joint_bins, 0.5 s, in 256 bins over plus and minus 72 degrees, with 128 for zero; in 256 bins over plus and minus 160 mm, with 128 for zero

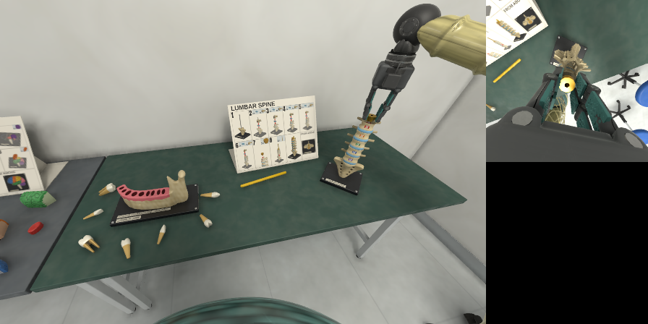R joints 138 68 61 100 -71 -103 64, 654 -494 315, 0 0 -100, -57 -82 0, 24. Torso joints 504. Base. Head -6 40. Camera 135 -10 582, 76 -8 -65, -10 -99 0

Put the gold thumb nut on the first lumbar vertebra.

133 127 121 128 130 130 226 0 128 128 128 128 128 128
